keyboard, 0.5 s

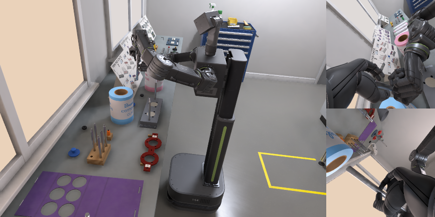R -134 592 1358, -98 -3 -19, 19 -2 -98, 2, tips 14 28 90, 16 47 92, 5 38 54, -9 35 48, -18 34 44. L -126 545 1361, 0 100 0, 36 0 -93, 30, tips 13 -18 104, 20 -61 105, 5 -61 105, -8 -34 55, -18 -33 50. Base. Camera 1735, 3 55 84, 100 -5 0

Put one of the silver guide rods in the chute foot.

R> x2 L> x17 thumb 0 -5 0 index 0 8 0 middle 0 8 0
